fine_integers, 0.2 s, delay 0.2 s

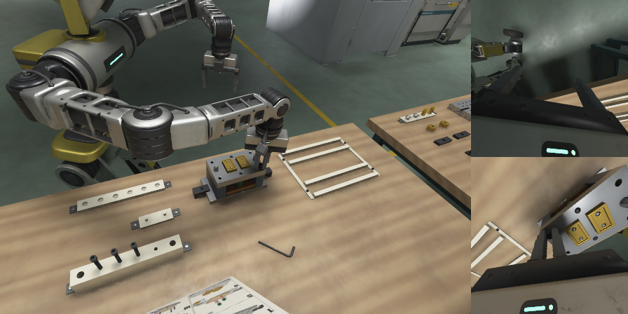R 561 -134 108, 0 0 -100, -100 -7 0, 12. L 381 200 157, 0 0 -100, 100 -3 0, 106. Base. Camera 509 -646 627, -3 71 -70, 99 12 8
56115,-13380,10817,22960,-21431,61,1159,38059,19958,15742,22562,21858,70,10597,0,0,0

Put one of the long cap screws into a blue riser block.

56252,-13354,10813,10081,-29751,35,0,38065,19973,15714,22566,21859,62,10597,13,8,2
